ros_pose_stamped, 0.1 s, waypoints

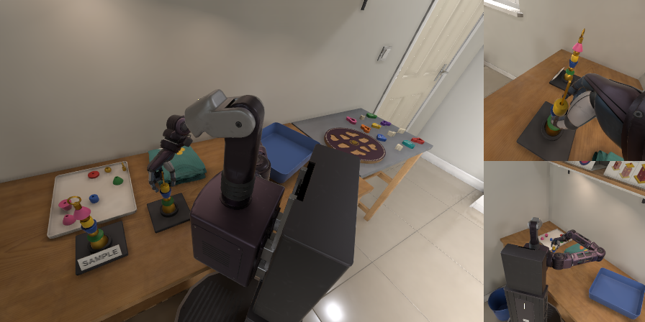R 325 -66 134, -39 24 -89, 51 86 0, 24, tips 12 14 104, 13 65 105, 5 36 60, -8 34 53, -18 33 47. Base. Camera -62 280 656, 28 -72 -63, -90 -43 10
pose: {position: {x: 0.3247, y: -0.0664, z: 0.1336}, orientation: {x: -0.257, y: -0.938, z: -0.064, w: 0.225}}
gripper: {position: 0.0238}
thumb: {thumb_x: 0.0124, thumb_y: 0.0138, thumb_z: 0.1044}
index: {index_x: 0.0126, index_y: 0.0646, index_z: 0.1049}
middle: {middle_x: 0.0054, middle_y: 0.0358, middle_z: 0.0598}
ring: {ring_x: -0.0080, ring_y: 0.0338, ring_z: 0.0530}
little: {little_x: -0.0176, little_y: 0.0328, little_z: 0.0469}
base: {forward: 0.0000, left: 0.0000, turn_left: 0.000}

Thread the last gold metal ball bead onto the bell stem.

pose: {position: {x: 0.3283, y: -0.0691, z: 0.1356}, orientation: {x: -0.258, y: -0.938, z: -0.059, w: 0.225}}
gripper: {position: 0.0245}
thumb: {thumb_x: 0.0125, thumb_y: 0.0135, thumb_z: 0.1044}
index: {index_x: 0.0126, index_y: 0.0652, index_z: 0.1050}
middle: {middle_x: 0.0054, middle_y: 0.0362, middle_z: 0.0611}
ring: {ring_x: -0.0080, ring_y: 0.0337, ring_z: 0.0547}
little: {little_x: -0.0177, little_y: 0.0329, little_z: 0.0493}
base: {forward: 0.0006, left: -0.0001, turn_left: 0.001}
